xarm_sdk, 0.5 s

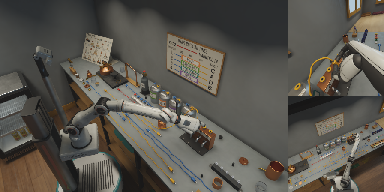R 929 -253 1019, 58 47 -66, 64 -77 0, 3, tips 24 49 154, 26 82 157, 9 65 89, -14 62 79, -32 60 72. Base. Camera 412 -1142 2029, 13 78 -61, 98 -21 -6
arm.set_servo_cartesian([929.4, -253.0, 1019.5, 179.8, -48.4, 39.6])
arm.set_gripper_position(21)
arm.move_thumb(23.6, 48.7, 153.7)
arm.move_index(25.5, 82.2, 156.6)
arm.move_middle(9.0, 64.6, 88.6)
arm.move_ring(-14.2, 61.5, 79.3)
arm.move_little(-31.7, 59.7, 71.7)
base.move(0.0, 0.0, 0.0)

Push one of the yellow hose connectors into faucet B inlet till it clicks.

arm.set_servo_cartesian([956.4, -224.6, 1011.6, 185.8, -65.1, 34.0])
arm.set_gripper_position(0)
arm.move_thumb(26.7, 67.2, 145.2)
arm.move_index(29.6, 64.1, 146.0)
arm.move_middle(9.0, 64.5, 88.7)
arm.move_ring(-14.4, 61.7, 79.5)
arm.move_little(-31.2, 60.3, 71.2)
base.move(0.1, -0.3, 0.0)
